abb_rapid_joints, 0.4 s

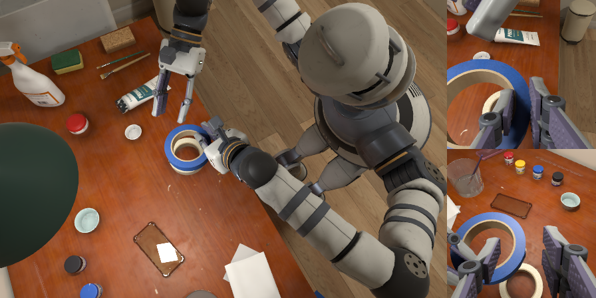R joints 3 123 -124 109 123 56 8, 466 -170 285, 56 48 -68, 64 -77 -2, 44. L joints 152 24 80 100 -50 -40 169, 419 -108 224, 13 -75 -65, -99 -17 0, 16. Torso joints 337. Camera 517 186 887, -17 -34 -93, -88 48 -1
T_ROB_R: MoveAbsJ [3.4,123.2,-123.7,109.3,123.0,55.7,8.4], vmax, fine, tool0;
T_ROB_R: g_MoveTo 43.6;
T_ROB_L: MoveAbsJ [152.0,24.4,79.8,100.4,-50.3,-40.0,169.0], vmax, fine, tool0;
T_ROB_L: g_MoveTo 15.6;
Set_torso [336.6];

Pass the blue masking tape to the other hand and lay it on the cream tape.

T_ROB_R: MoveAbsJ [2.7,124.1,-123.5,108.8,122.2,54.8,8.1], vmax, fine, tool0;
T_ROB_L: MoveAbsJ [152.4,23.6,79.9,99.3,-50.1,-39.6,169.4], vmax, fine, tool0;
T_ROB_L: g_MoveTo 0.0;
